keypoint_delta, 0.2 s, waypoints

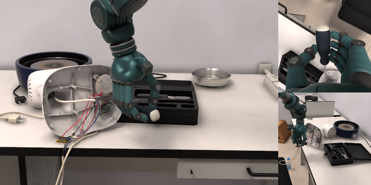R 17 385 983, 31 95 -3, -84 25 -49, 24, tips 0 -24 145, 35 18 146, 12 19 146, -12 18 146, -35 16 146. Camera 510, 1 33 94, 100 -2 0

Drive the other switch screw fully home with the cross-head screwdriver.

R499500504488504493513496508t500528489i500488496m500487495r500489496l500490497
